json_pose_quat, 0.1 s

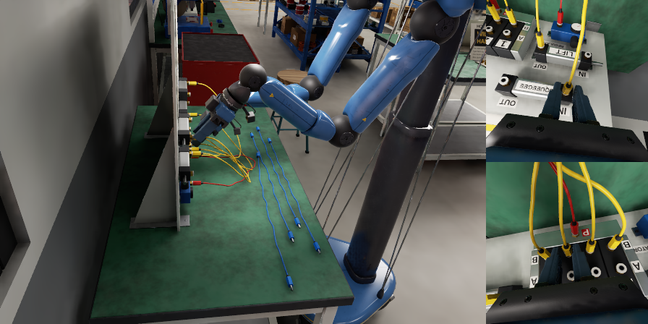R 675 -65 119, 64 1 -77, 0 100 1, 22. L 676 173 277, 64 -1 -77, 1 100 -1, 23. Base. Camera 729 1107 783, -17 -83 -54, -99 15 7
{"right": {"position": [0.675, -0.065, 0.119], "rotation": [0.339, 0.001, 0.941, 0.003], "gripper": 0.022}, "left": {"position": [0.676, 0.173, 0.277], "rotation": [0.341, 0.002, 0.940, -0.005], "gripper": 0.023}, "base": [0.000, 0.000, 0.000]}

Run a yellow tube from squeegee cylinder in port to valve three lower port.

{"right": {"position": [0.674, -0.065, 0.119], "rotation": [0.339, 0.002, 0.941, 0.003], "gripper": 0.028}, "left": {"position": [0.674, 0.173, 0.277], "rotation": [0.341, 0.002, 0.940, -0.004], "gripper": 0.028}}
